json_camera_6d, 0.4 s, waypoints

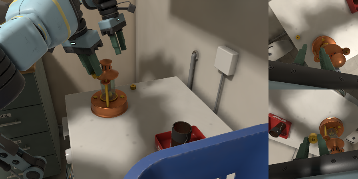R -120 -56 668, 28 76 59, -82 -13 56, 23. L -52 -154 853, 26 87 41, -41 49 -77, 34. Base. Camera 537, -1 -85 -52
{"right": {"position": [-0.120, -0.056, 0.668], "rotation": [-0.505, 0.636, -0.584, -0.817, -0.134, 0.561], "gripper": 0.023}, "left": {"position": [-0.052, -0.154, 0.853], "rotation": [0.872, -0.035, -0.488, -0.411, 0.488, -0.770], "gripper": 0.034}, "base": [0.000, 0.000, 0.000]}

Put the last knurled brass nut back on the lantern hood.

{"right": {"position": [-0.096, -0.099, 0.738], "rotation": [-0.499, 0.454, -0.738, -0.867, -0.251, 0.431], "gripper": 0.013}, "left": {"position": [-0.014, -0.075, 0.970], "rotation": [0.868, 0.203, -0.453, -0.493, 0.460, -0.739], "gripper": 0.034}, "base": [0.000, 0.000, 0.000]}
